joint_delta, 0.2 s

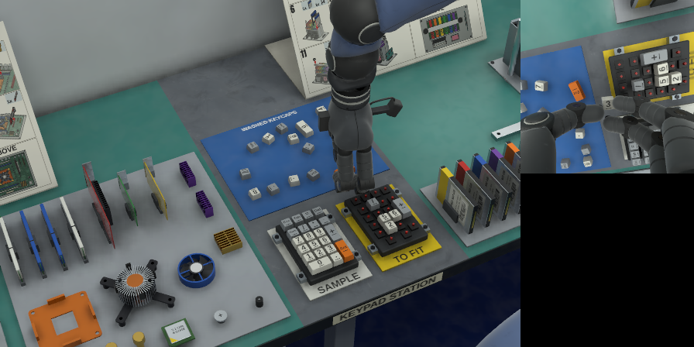R joints 113 14 -122 107 -60 14 9, 702 21 902, 0 0 -100, -99 14 0, 4, tips 0 -16 158, 15 16 161, -15 5 159. Torso joints 654. Camera -237 438 1964, 67 -19 -72, -31 -95 -3

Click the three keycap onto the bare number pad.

R522507479546528492300496t500503498i500495497m500500500 T501
